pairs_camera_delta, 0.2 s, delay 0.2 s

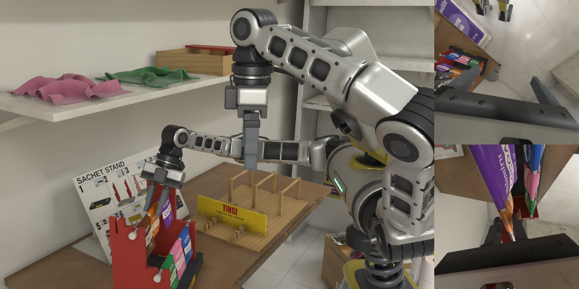R -175 177 1115, -29 95 -7, 95 28 -13, 24. L 57 11 720, -1 95 31, -4 31 -95, 110. Base. Camera 774, 1 -95 -31

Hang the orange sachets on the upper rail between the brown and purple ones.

R: position x=+0 y=+0 z=+0 grip=+14 | base forward=+0 left=+0 turn_left=+0.0
